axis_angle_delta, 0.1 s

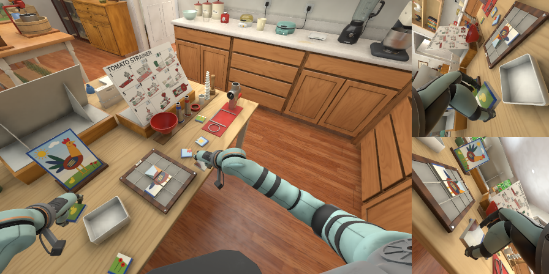R 490 -102 77, 35 -1 -94, 67 70 24, 32, tips 12 8 105, 12 67 105, 5 37 53. L 366 317 130, 11 29 -95, -94 35 0, 31, tips 13 -9 105, 13 -69 105, 5 -38 53. Base. Camera 102 -18 645, 67 -17 -72, -23 -97 1

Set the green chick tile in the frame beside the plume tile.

right position: 0.0 0.0 0.0; rotation: 0.94 0.15 0.30 0.1; gripper: 1.7; thumb: 0.0 1.2 -0.1; index: 0.1 -1.2 -0.2; middle: 0.0 0.0 0.0
left position: 0.9 -5.8 0.4; rotation: -0.09 0.03 -1.00 6.0; gripper: 1.6; thumb: 0.1 -1.1 -0.1; index: 0.1 1.1 -0.1; middle: 0.0 0.0 0.0
base: 0.0 0.0 0.0
